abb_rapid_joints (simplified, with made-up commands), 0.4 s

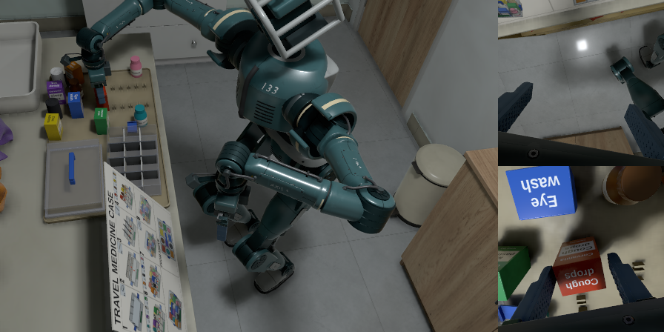R joints 91 78 -95 101 -91 86 -141, 416 -428 870, 0 0 -100, -28 -96 0, 62. L joints 124 62 -106 116 111 -97 7, 381 268 1022, 0 0 -100, -72 -69 0, 110. Torso joints 326. Base. Camera 783 780 2008, -42 -48 -77, -82 57 9
T_ROB_R: MoveAbsJ [90.7,78.1,-94.9,101.4,-90.5,86.0,-140.6], v10, fine, tool0;
T_ROB_R: g_MoveTo 62.1;
T_ROB_L: MoveAbsJ [124.3,62.1,-105.6,115.9,110.6,-96.8,6.7], v10, fine, tool0;
T_ROB_L: g_MoveTo 110.0;
Set_torso [325.7];
Set_base [0.0,0.0,0.0];

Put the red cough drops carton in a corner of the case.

T_ROB_R: MoveAbsJ [90.8,78.1,-94.8,101.4,-90.5,86.1,-140.6], v10, fine, tool0;
T_ROB_R: g_MoveTo 44.1;
